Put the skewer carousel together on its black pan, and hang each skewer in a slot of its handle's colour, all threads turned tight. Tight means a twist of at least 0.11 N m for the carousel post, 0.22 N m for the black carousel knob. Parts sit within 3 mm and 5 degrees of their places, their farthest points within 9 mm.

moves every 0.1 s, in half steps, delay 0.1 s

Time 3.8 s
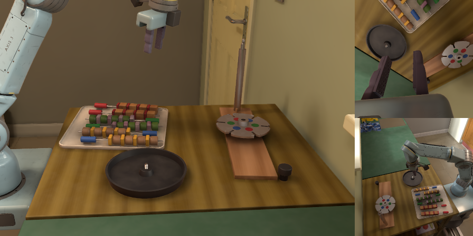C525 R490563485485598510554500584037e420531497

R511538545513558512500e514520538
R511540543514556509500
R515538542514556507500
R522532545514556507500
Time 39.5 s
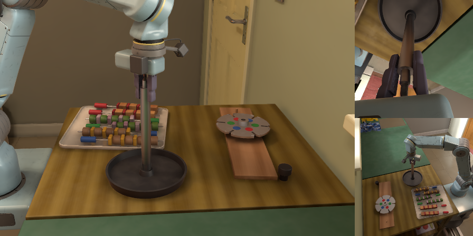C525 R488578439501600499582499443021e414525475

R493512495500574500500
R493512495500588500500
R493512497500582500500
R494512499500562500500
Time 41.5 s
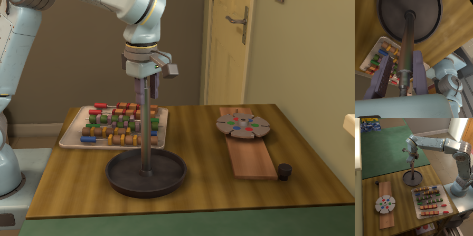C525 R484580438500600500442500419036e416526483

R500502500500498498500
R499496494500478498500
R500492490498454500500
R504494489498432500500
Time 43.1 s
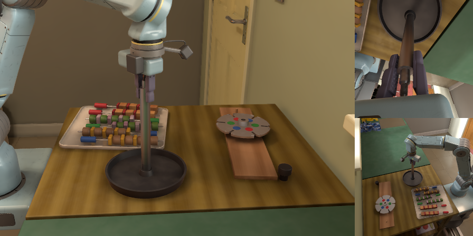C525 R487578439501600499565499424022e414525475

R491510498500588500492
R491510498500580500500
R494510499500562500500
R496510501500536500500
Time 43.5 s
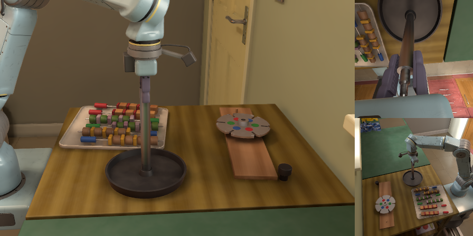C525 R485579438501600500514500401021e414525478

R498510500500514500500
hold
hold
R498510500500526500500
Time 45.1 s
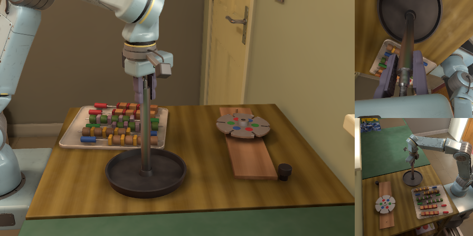C525 R483580439500600500431500428029e415526484

hold
R500500500500496500500
R499496494500474500500
R498492488498446500500
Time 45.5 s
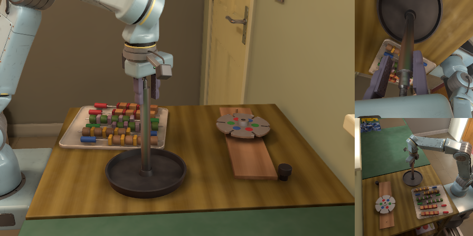C525 R483580439500600500433500425036e415526484

R503492487500420498500
R512496491500402500500
R516500497500394500500
R516502501500394500500
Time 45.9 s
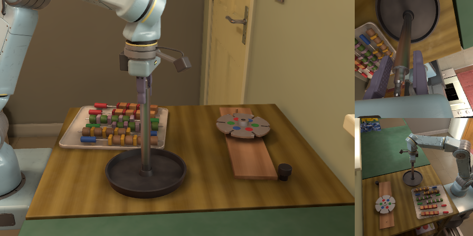C525 R485579436500600499491499400036e415526479

R515500503500394500500
R514500507500396500500
R508500511500410500500
R502500510500432500481
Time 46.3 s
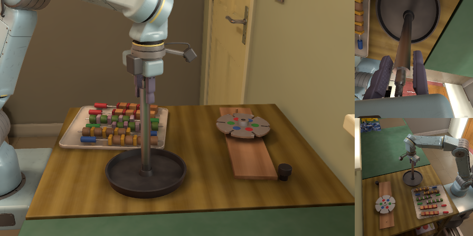C525 R488579438501600499564499423036e415526475

R498500509500462500500
R495502505500492500500
R496506501500524500500
R496510499500550500500
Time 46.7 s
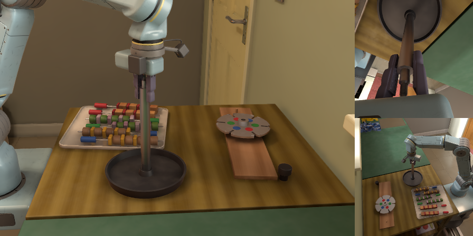C525 R487579439501600499578499438022e413525475

R495510497500574500500
R493510497500588500492
R493510497500580500500
R494510499500564500500
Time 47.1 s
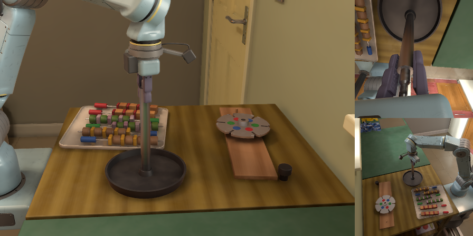C525 R486579438501600499535499407022e414525476

R498508500500538500500
R500508500
hold
hold
hold
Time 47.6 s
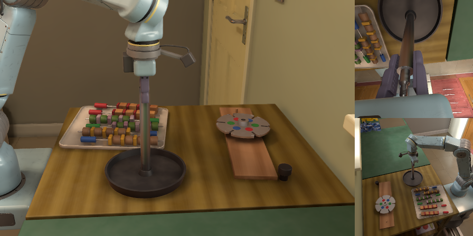C525 R485579438501600500516500401021e414525478

hold
R500506500
R500502500500506500514
hold
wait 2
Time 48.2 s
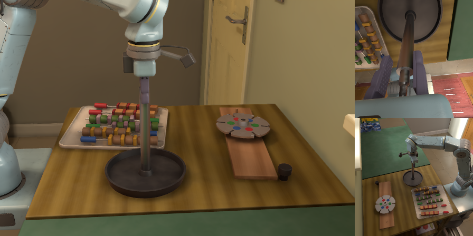C525 R485579438501600500514500401036e414525478

R500500498
R501492496
R502482491
R503462493
R500446498
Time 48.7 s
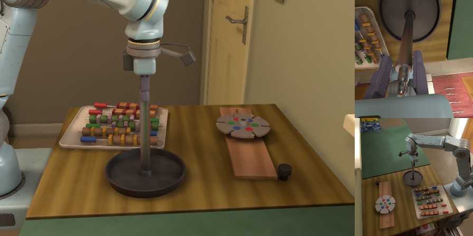C525 R486577437501600500513500401036e414525477

R500438500
R506442501500502500510
R542464516500508498500
R576490533499514496500
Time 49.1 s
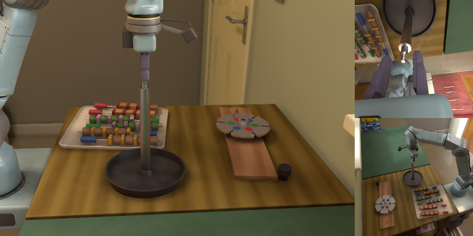C525 R486564437501600500512500401036e415526476

R590518549501516496500
R583538554501514494500
R572552561499514494500
R565562566499512496500
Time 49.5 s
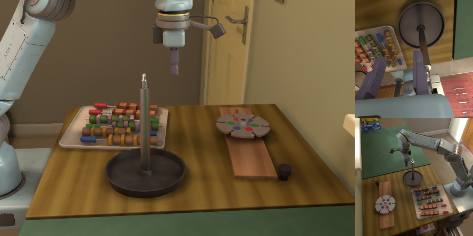C525 R503566446504600500502500400046e428533479

R555568568501510496500
R549570567501510494500
R547570568499510494500
R549570569499510496500
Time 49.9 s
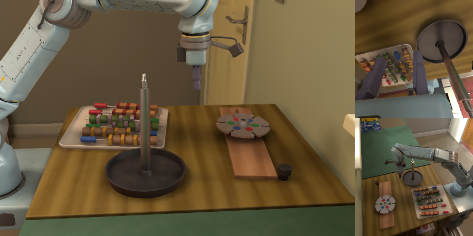C525 R515581461507600499493500400046e435538487

R553566567499510496500
R556562564499510496500
R562560565501510496500
R568558561501508496500
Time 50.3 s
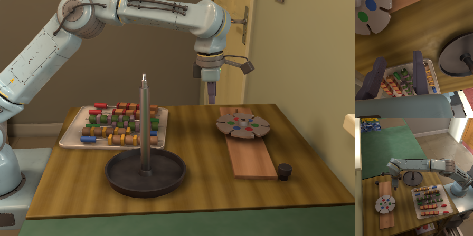C525 R527595476510599498485499401046e442547496

R571552557499510496500
R575548554499510496500
R564540542499510494500
R544528526499510494500
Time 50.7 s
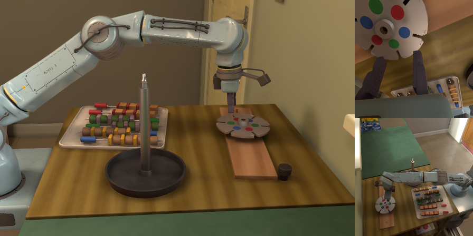C525 R542607489512599497478500402046e455563499

R523512514
hold
hold
hold
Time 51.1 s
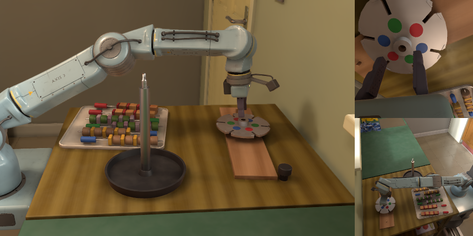C525 R548611493514599496473500404046e460571499

R506522499
R510542500
R508540500
R502524502500500500484
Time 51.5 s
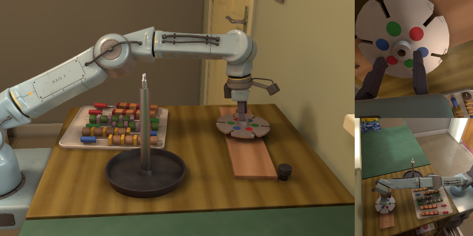C525 R549615493514599496474500404046e461572499

R501508504
R503504504500500500460
R500500502500500500466
R500500500
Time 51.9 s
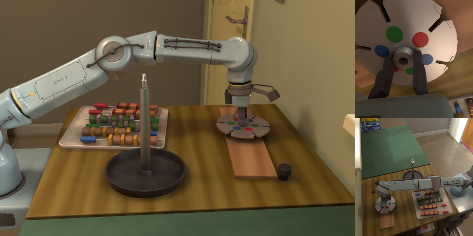C525 R550618494514599496474500404030e461574500

hold
R500498500
R500490500
R500480500
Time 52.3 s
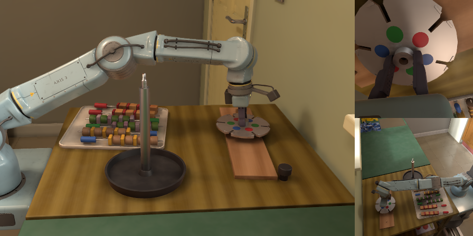C525 R550618494514599496474500404030e461574500

R500466500
R496458499500496500500
R482452493500478500500
R466446485502460500500
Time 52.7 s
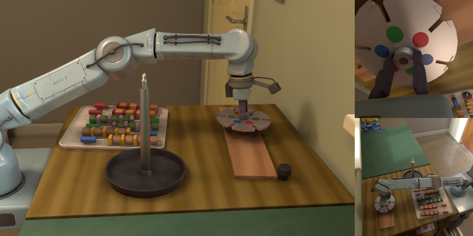C525 R550612494514599496475500403030e461573498

R448436474502452500500
R436426466500452500500
R429420464500454500500
R431420461500456502500
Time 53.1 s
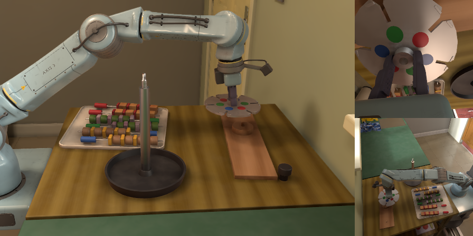C525 R539599488515599501508500400030e451556497

R433420461500458502500
R437420462500456500500
R437416460500454500500
R440418455500452502500
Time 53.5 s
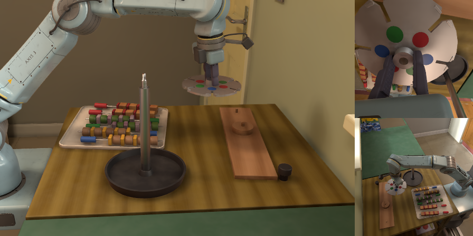C525 R525581480514599506541500409030e438541490

R440418449500448502500
R442422445500444500500
R440430437500440500500
R440442429500440502500
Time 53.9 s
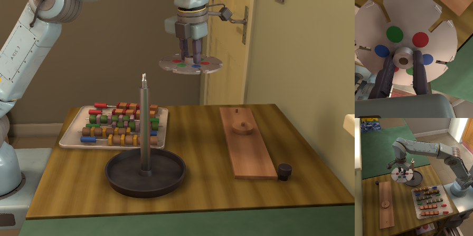C525 R511564469511599511573499432030e429533481

R437458423500440502500
R432472418502438502500
R432494420502436500500
R440518429500438500500
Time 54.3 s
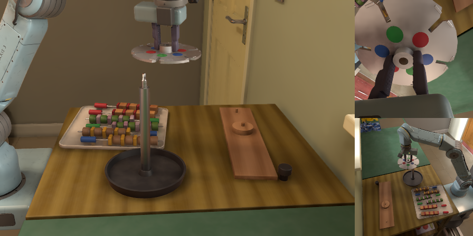C525 R497554453504599515596500472030e422529471

R460528455500452502500
R481528477500468502500
R496518491498484500500
R500506498
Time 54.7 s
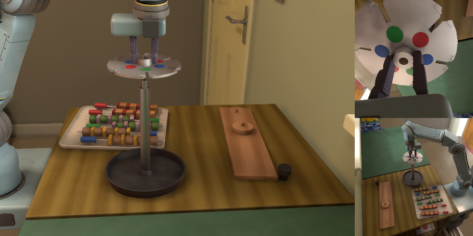C525 R488559442499599516600500509030e416527466

hold
hold
R500502500
R500508498
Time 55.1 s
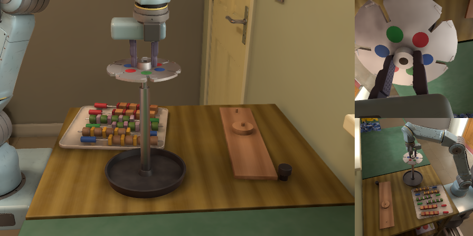C525 R488560442499599515599500511030e416527466

R500516498
R500520500
R500526500
R500528500
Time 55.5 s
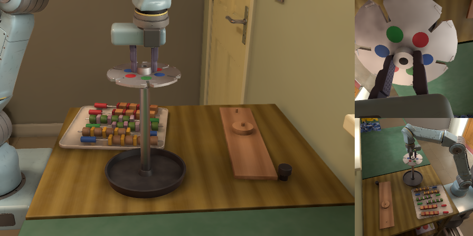C525 R488563442499599515599500511030e416526467

R500526500
R498522500
hold
R500502500
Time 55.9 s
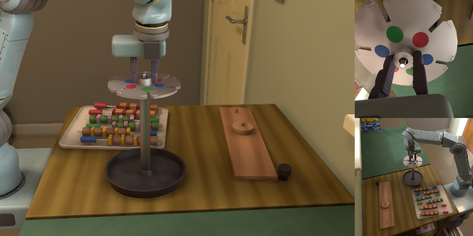C525 R488569442499599515599500511030e415526467

hold
hold
R500500500500500500514
hold
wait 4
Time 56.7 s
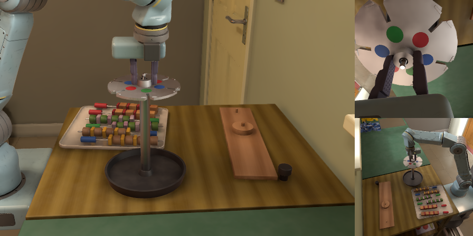C525 R488569442499599515599500511030e415526467

hold
hold
R502498500
R506490501
R508476500
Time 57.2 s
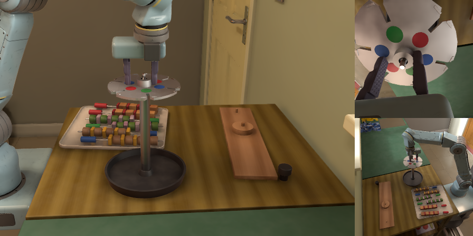C525 R489569442499599515599500511044e415526467

R506462499
R502454500
R500458500
R500464502
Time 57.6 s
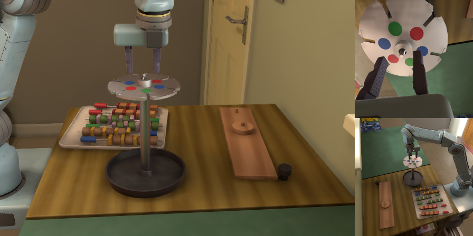C525 R490562442499599515599500511044e417527466

R500468500
R500476500
hold
hold
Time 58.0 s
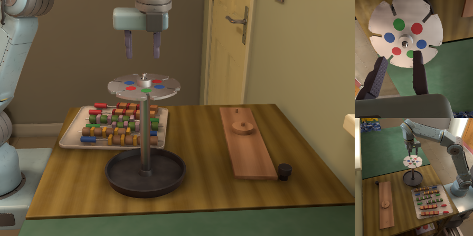C525 R490555442499599515599500511044e419528465

hold
hold
B500499500
B500494500
B500486500
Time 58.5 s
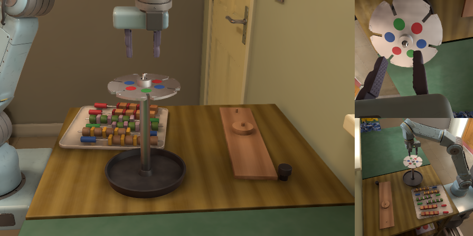C525 R490555442499599515599500511044e419528465

B500476500
B500466500
B500457501
B499450501
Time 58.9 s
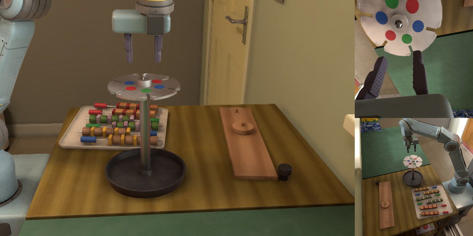C525 R491555430499599515599500511044e420528455

B499443500
B500439500
B499437501
B499436501
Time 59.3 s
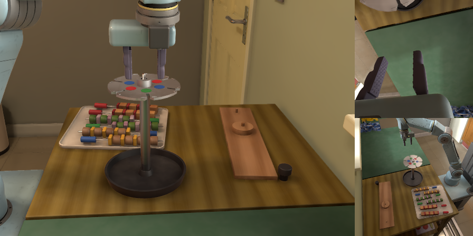C525 R494555405499599515599500511044e423528431

B499436501
B499437500
B499441500
B499447501
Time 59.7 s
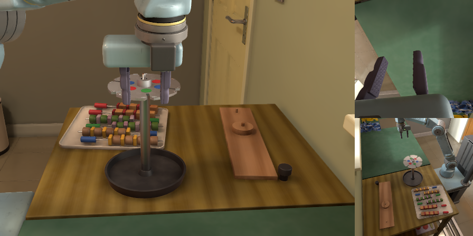C525 R496555377499599515599500511044e425528403

B500453501
B500460500
B499470500
B499480500
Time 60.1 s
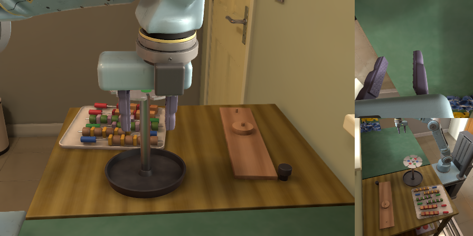C525 R499555357499599515599500511044e428528382

B500489500
hold
hold
hold
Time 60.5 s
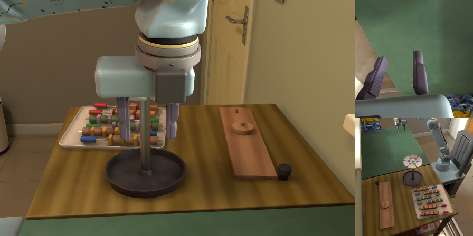C525 R499555354499599515599500512044e428528376

hold
hold
hold
R508506511496488499504
R517514523494474499500
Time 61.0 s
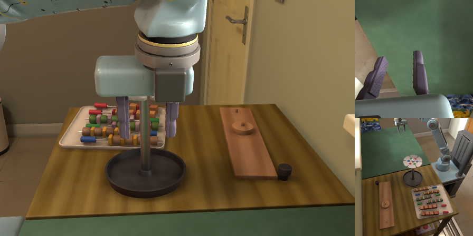C525 R499555354499599514599500512044e428528377

R527524539489458498500
R533532550487448495500
R537538560484442493500
R540540563486442493500
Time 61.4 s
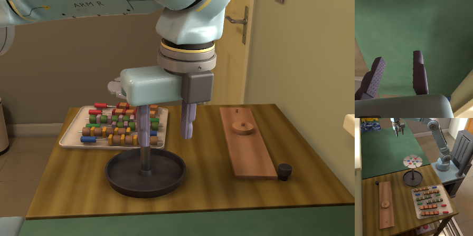C525 R505560363498600505590499544048e430529380

R544542566488442490500
R546542566489442488500
R547542570489442486500
R550544573491442486500
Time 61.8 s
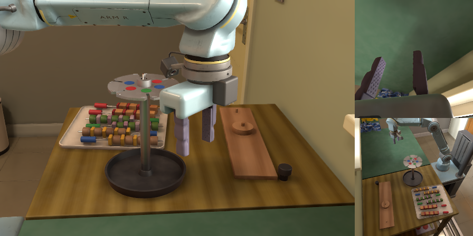C525 R515570378506600496561500579048e431529386

R552544575493444485500
R556546574495444485500
R559546576497444484500
R558546574497444484500
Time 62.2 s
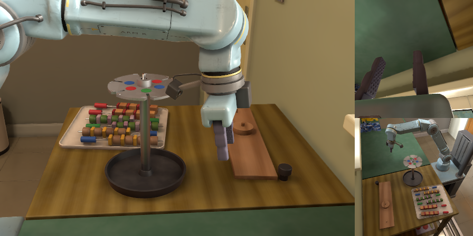C525 R527580394518598496522500598048e435532391

R559546576499444484500
R559544576503446483500
R558544574505446485500
R558544572505446485500
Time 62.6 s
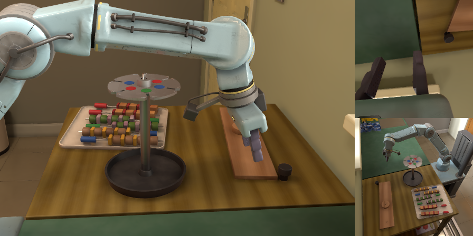C525 R539589411530595506480500598048e443537393

R555544570505448485500
R553542567507450486500
R550542561510450488500
R547544558510450488500
